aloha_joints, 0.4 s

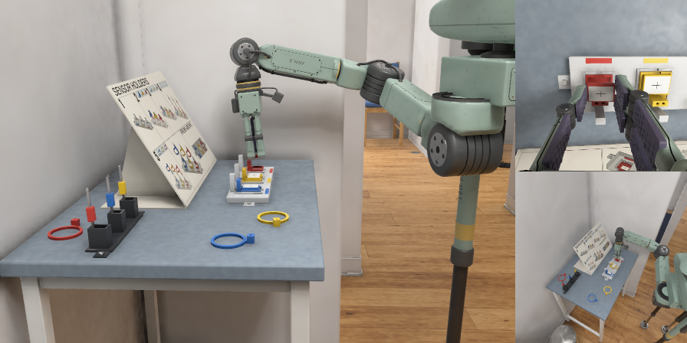R joints 95 104 -78 86 -71 108 -166, 556 -393 73, -8 10 -99, 32 95 7, 33. Torso joints 574. Base. Camera 869 892 369, -23 -94 -26, -97 24 -2
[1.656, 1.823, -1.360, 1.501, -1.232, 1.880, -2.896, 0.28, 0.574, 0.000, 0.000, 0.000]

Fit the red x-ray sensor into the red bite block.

[1.664, 1.791, -1.382, 1.531, -1.257, 1.853, -2.897, 0.23, 0.574, 0.000, 0.000, 0.000]
